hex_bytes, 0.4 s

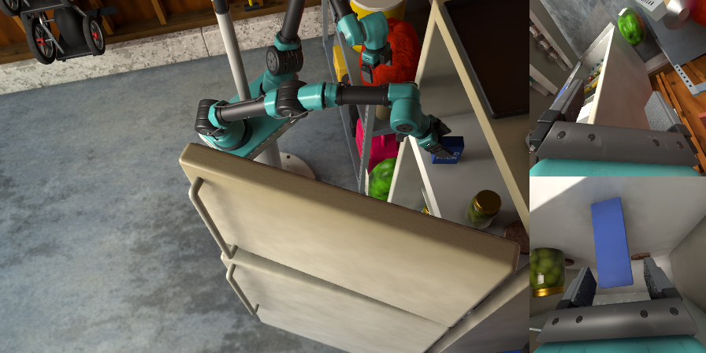R 403 1276 798, 71 70 -9, 13 0 99, 74. L 239 1305 1145, 12 98 -13, 72 0 69, 94. Camera 1742, -11 87 49, 99 13 0

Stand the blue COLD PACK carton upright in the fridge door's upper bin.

8017FF7FF80080080095C8007FF800800800800011
